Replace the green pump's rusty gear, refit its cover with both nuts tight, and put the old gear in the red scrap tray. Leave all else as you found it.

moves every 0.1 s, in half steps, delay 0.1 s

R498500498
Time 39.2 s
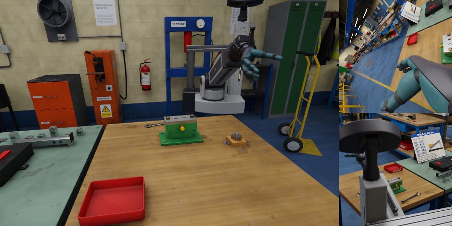C520 R585522414551521417417536458093t515490622i521603619m504605623r487605619l472601598e582518490

B500498500
B501492500
B503484500
B505476500
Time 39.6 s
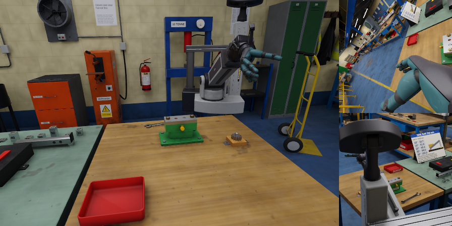C520 R582522414551521417417536458093t515490622i521603619m504605623r487605619l472601598e579518490

B506468500
B507462500
B509455500
B510449499
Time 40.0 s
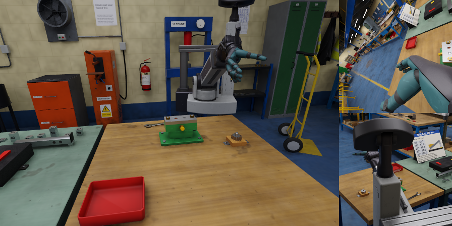C520 R566522413551521417417536458093t515490622i521603619m504605623r487605619l472601598e562517490

B510444499
B511439500
B512436500
B513433500
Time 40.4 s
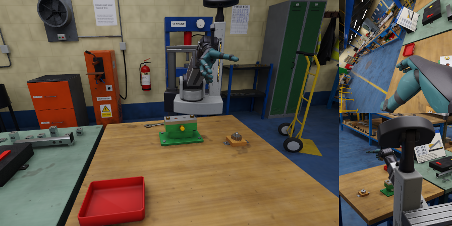C520 R539522412551521417417536458093t515490622i521603619m504605623r487605619l472601598e536517489

B513431500
B513429500
R496500499 B513430499
B513430499
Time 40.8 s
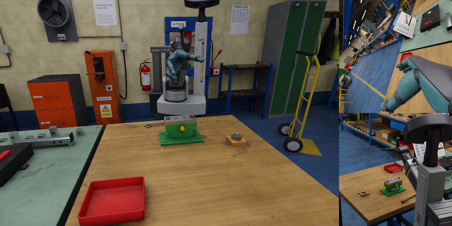C520 R508522411551521417417536458093t515490622i521603619m504605623r487605619l472601598e505518487

B512433500
B512435500
B512439500
B511444500
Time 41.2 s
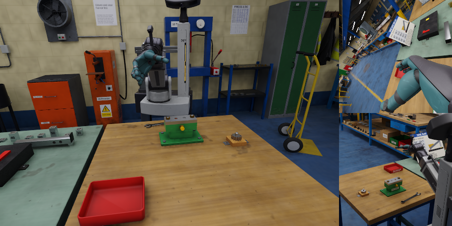C520 R479522410551521417417536458093t515490622i521603619m504605623r487605619l472601598e476517487

B509450500
B508455500
B507462500
B506469500
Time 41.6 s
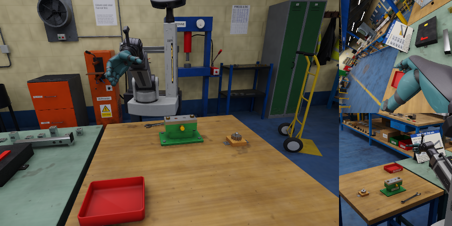C520 R459522410551521417417536458093t515490622i521603619m504605623r487605619l472601598e456517486

B504476500
B503484500
B502492499
hold
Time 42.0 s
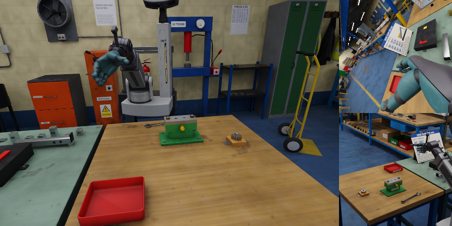C520 R451522409551521417417536458093t515490622i521603619m504605623r487605619l472601598e449517486

hold
hold
hold
hold
Rm500498500
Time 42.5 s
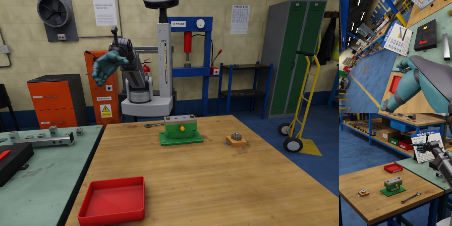C520 R451522409551521417417536458093t515490622i521603619m504605623r487605619l472601598e449517486

Ri498500500m500480500r500490503l500497501
Ri496500500m500457492r500466500l501481506
Ri495500500m502441473r502439482l505453501
Rm502455468r503440460l509439479
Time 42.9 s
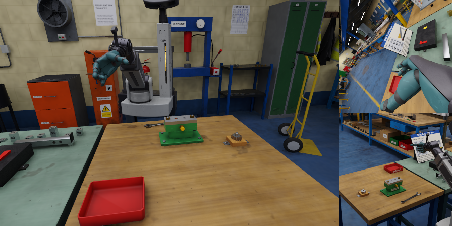C520 R451522409551521417417536458078t515490622i518603619m504562615r486569620l473580605e449517486

Rm502477477r505465464l509453470
Rm501493490r503488479l506478475
Rm500496493r500497494l503494486
Rt500501500r500498493l502499493
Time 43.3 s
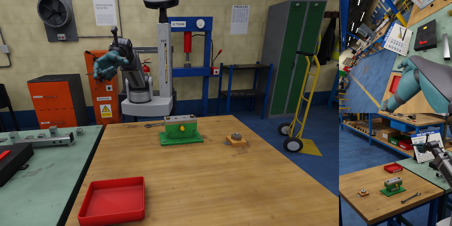C520 R451522409551521417417536458066t515490622i516603619m506538591r491533584l481533575e449517486

R502504500502498500500t500504500i499496501
R509508504505496503500t500508500i499493502
R521514509514488509500t500510500i500491503
R532518511523480515500t500510499i500492502
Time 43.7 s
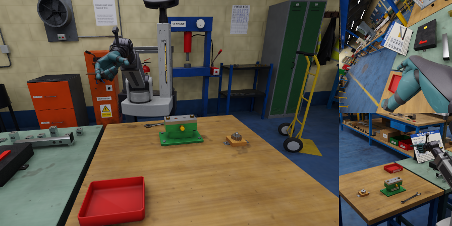C520 R454524411554527420417536456054t515498622i515597621m506536587r491532579l482533570e450517486

R542524514533468526500t500510495i500493500
R552530516541458536500t500511488i500491493
R555530519542456542500t500510487i500490488
R553528518536460541500t501509489i501490485
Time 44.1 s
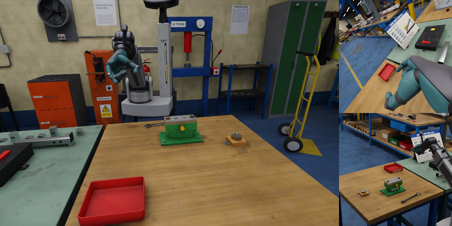C520 R466531415561559448423529443034t515512612i515585616m506536587r491532579l482533570e454509481

R544524514527468533500t501509493i501490489
R535520510518478522500t501510496i501490495
R523514507509486514500t501510498i501490499
R511508505505494507500t501504499i501495500
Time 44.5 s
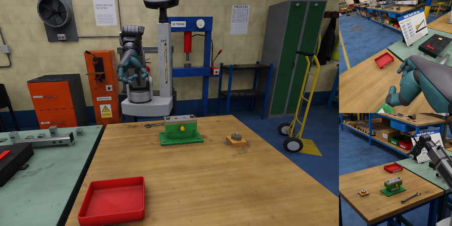C520 R474536419555577467429523434016t517523605i517572606m506536587r491532579l482533570e460507477

R504504501t501502499i501495499
Rt500501499i500496499
Rt500502500
R498500500500498500500t500503500i500498500
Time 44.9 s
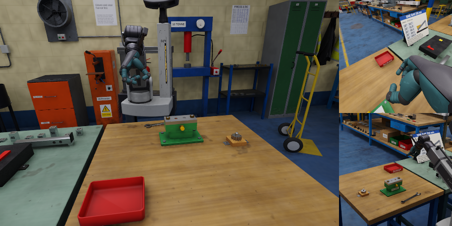C520 R474537419555578469429523434011t517526604i518567605m506536587r491532579l482533570e461507477

Rt500501499i500497499
Rt500499500i500499500
R497500497t500501500
Rt501504499i501495498m501500498r500499497l500499499
R497500497t500501500i500501500m501500500r500499499l500500501
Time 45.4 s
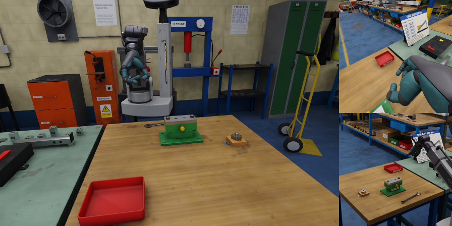C520 R474537419555578469429523433008t517528604i518566605m506536587r491532579l482533570e461507477

R495500497t500500501i500501500l500500501
Rt500499501m500500501
R497500497
hold
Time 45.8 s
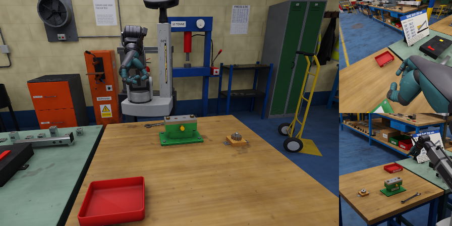C520 R474537419555578469429523433007t518529604i518566605m507536587r491531579l482532570e461507477

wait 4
Re500498500
hold
R496502499e500498502
Re500500502
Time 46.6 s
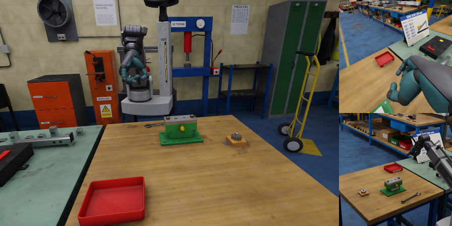C520 R474537419555578469429523433007t518529604i518566605m507536587r491531579l482532570e461507477

Re500496502
R498502498e502496502
Re502494502
R498502500e501494504
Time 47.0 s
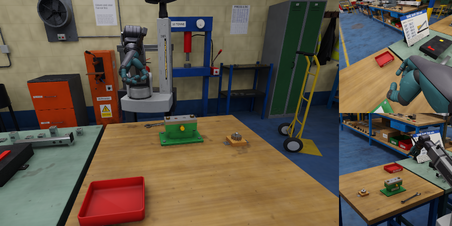C520 R474537419555578469429523433007t518529604i518566605m507536587r491531579l482532570e461506477

Re499494504
Re501494504
Re500494502
Re500494502
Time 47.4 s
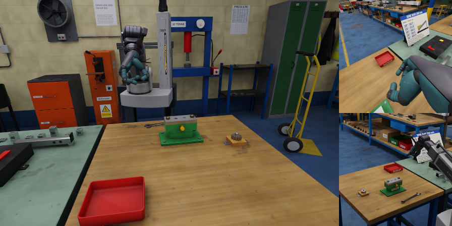C520 R474537419555578469429523433007t518529604i518566605m507536587r491531579l482532570e461505478

Re500492502
Re500492502
Re500492502
Re500492502
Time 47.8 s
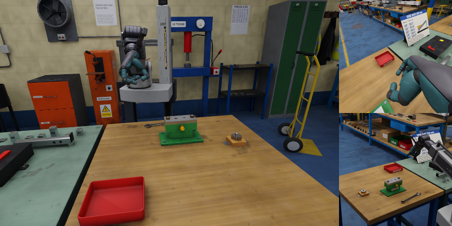C520 R474537419555578469429523433007t518529604i518566605m507536587r491531579l482532570e460503479

Re500492502
Re502492502
Re500494502
R496498499e500492502
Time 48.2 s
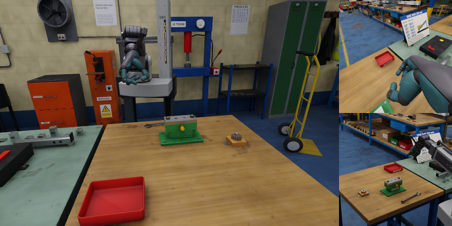C520 R474537419555578469429523433007t518529604i518566605m507536587r491531579l482532570e460501479

Re500492502
Re500492502
R498500500e502494502
hold
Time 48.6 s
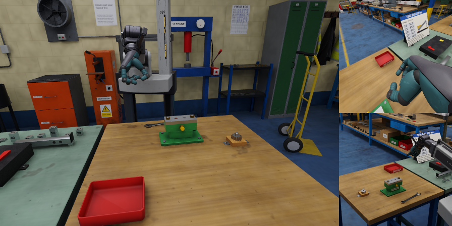C520 R474537419555578469429523433007t518529604i518566605m507536587r491531579l482532570e460500480

Re500494500
hold
hold
hold
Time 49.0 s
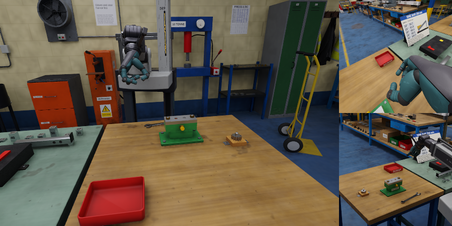C520 R474537419555578469429523433007t518529604i518566605m507536587r491531579l482532570e460499480

hold
hold
R504502501502498502500
R510510502503496505500
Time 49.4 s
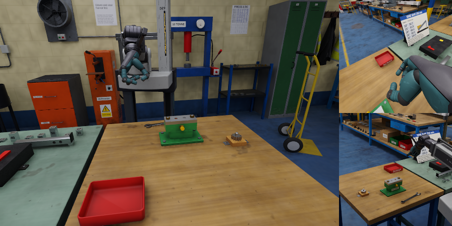C520 R474537419554578469430523433007t518529604i518566605m507536587r491531579l482532570e461499480

R521520507506492510500
R532530511511486517500
R546542516514476530500
R555552519517466541500
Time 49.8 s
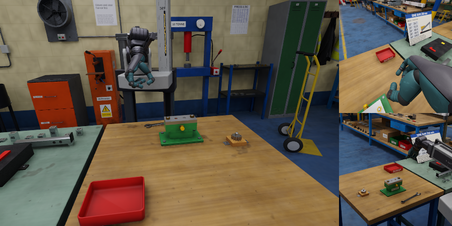C520 R481544422546587481434518427007t518529604i518566605m507536587r491531579l482532570e468502479

R561560522517460551500
R561564522514458554500
R557562521510464547500
R547556517506472538500
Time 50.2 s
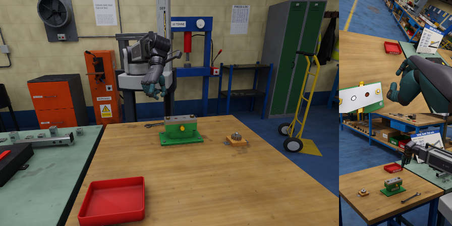C520 R494558428512599499454505412007t518529604i518566605m507536587r491531579l482532570e487510478

R530542511503482525500
R513528505501490513500
R502516500
R498510500500498500500
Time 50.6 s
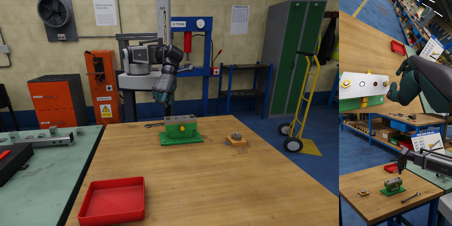C520 R498565430500600501462500408007t518529604i518566605m507536587r491531579l482532570e493516479

R498506498
hold
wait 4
R498500500
hold
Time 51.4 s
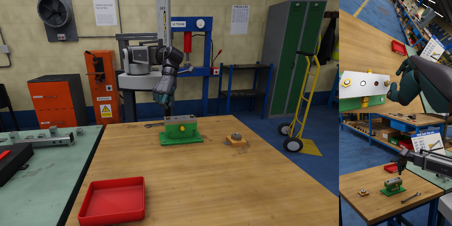C520 R498566430500600500462500408007t518529604i518566605m507536587r491531579l482532570e493517479

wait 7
R498510500
R496522499
R497536497500502500500
R497544497
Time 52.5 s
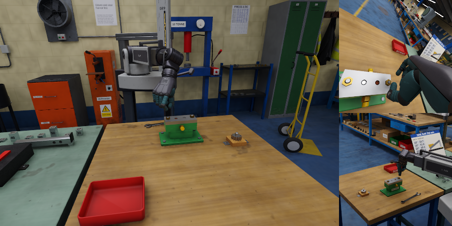C520 R498569430500600500462500408007t518529604i518566605m507536587r491531579l482532570e493520479

R497540497
R497528497
R498516498
R498508500
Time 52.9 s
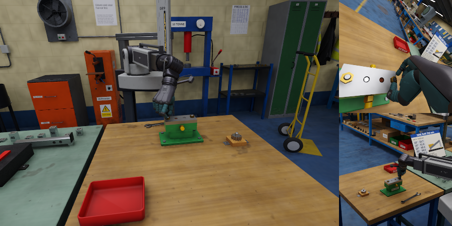C520 R498577429500600500461500408007t518529604i518566605m507536587r491531579l482532570e493526479

R498504500
hold
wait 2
Rt500504500i500497500
Rt500505500i500496500
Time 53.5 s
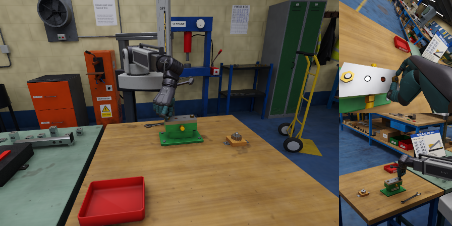C520 R498578429500600500461500408006t518529604i518566605m507536587r491531579l482532570e493526479

Ri501496500
Rt500503500i501495500
R498500500500498500500t500497500i500499500
R498502500500496500500t500500498i500498498m500500499r500500498l501500500
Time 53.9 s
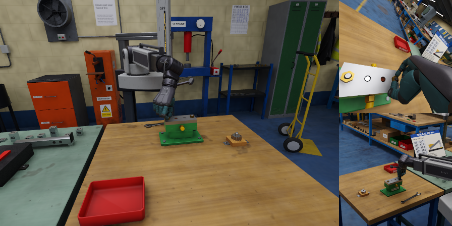C520 R498578429500600500462500408002t518533605i519562605m507536587r491531579l482532570e493526479

R498502500500492498500t500503497i500496497m500499496r500499496l501499497
R498500498500482498500t500505497i501494496m500498496l502499496
R498500498500448500500i501494497m500498496r500499496l502499496
R498500498500414500500t500505498i501493497m500498496r500499496l502500496
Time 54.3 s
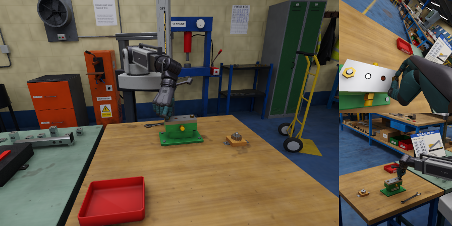C520 R498578429500600501481501402000t518533603i519561604m507534583r491530575l483531566e489526480

R498500498500400498500m500498496r500499496l501499496
R499502496500398498500m500499496r500499496l501499496
R499502496500396498500m500499496r500499496l501499496
R501502496500396498500m500499496r500499496
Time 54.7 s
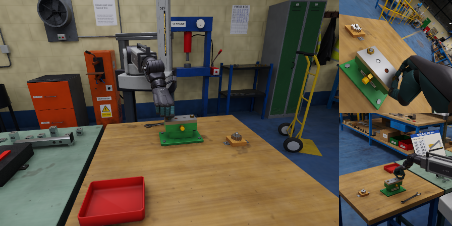C520 R498578429499600501553501415000t517534604i518561604m507533578r491529571l484530561e473526474

R503502497501394496500m500499496r500499496l500500498
R503502497501394496500t501505497m500499496r500499496
R503502497500394498500
R504502499502396498500m500500497r500500496l500501499
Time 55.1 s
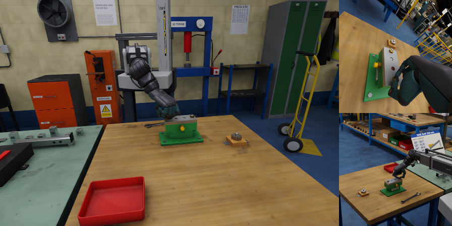C520 R498578428499600499597500477000t517534604i519561604m507531573r492528568l483530559e466526457

R504502499504394499500
R504504501504394499500
R504504501502394500500m500501498r500500497l501501500
R503502503502400500500
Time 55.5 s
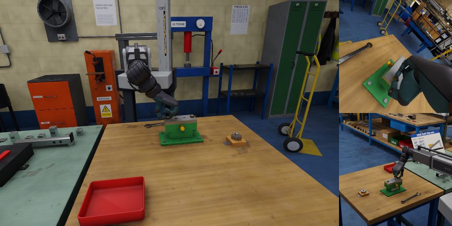C520 R499578428500600499585500552000t518534604i519561604m507532571r492528565l483531557e472527436

R503502503504440501500
R502502502504478501500
hold
hold
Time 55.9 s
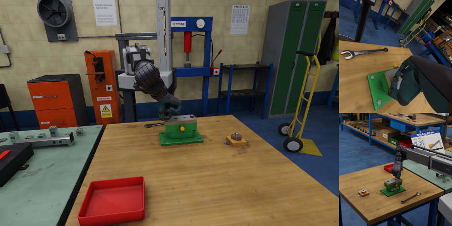C520 R499577429501600499568500573000t518533604i519560604m507532570r492528565l483531556e476527431

R502500502t500504497i501496498
R502498502502502500500t500502499i500499499r500500499l500500501
R502498502502508500500t500499500i500501500r500500501l500500501
R500496502502520502500r499500500l501500500
R500496500500556502500t500499499r500500499l501500500
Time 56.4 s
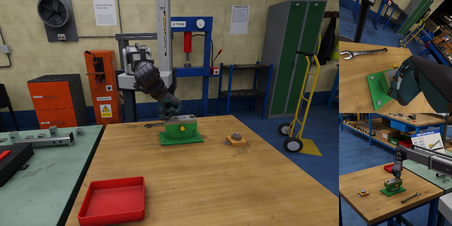C520 R499577429501600500571499570000t519532605i519561604m507533570r492528565l483531557e476526432

R498498500500592502500t500499499i500502500r500500499
R496498501500608500500t500498499i499503501
R496498501500610500500t500498500
R496498501500612500500t500498499
